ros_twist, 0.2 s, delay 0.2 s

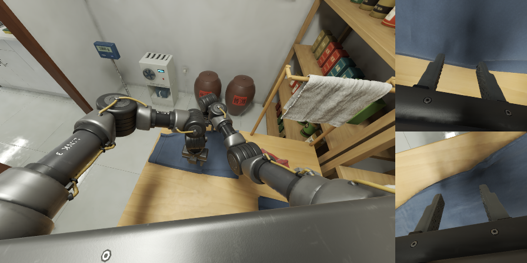R 624 -108 857, -1 -1 -100, -32 -95 1, 57. L 419 -26 865, 0 0 -100, -33 -95 0, 51. Base. Head -6 54. Camera 122 -7 1540, 58 -6 -81, -10 -100 0

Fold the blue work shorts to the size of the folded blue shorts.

right_twist: {linear: {x: 0.003, y: 0.001, z: -0.030}, angular: {x: 0.00, y: 0.00, z: 0.00}}
right_gripper: {position: 0.057}
left_twist: {linear: {x: -0.004, y: -0.009, z: -0.036}, angular: {x: 0.00, y: 0.00, z: 0.00}}
left_gripper: {position: 0.051}
cmd_vel: {linear: {x: 0.000, y: 0.000}, angular: {z: 0.00}}
head: {pan: 0.00, tilt: 0.00}
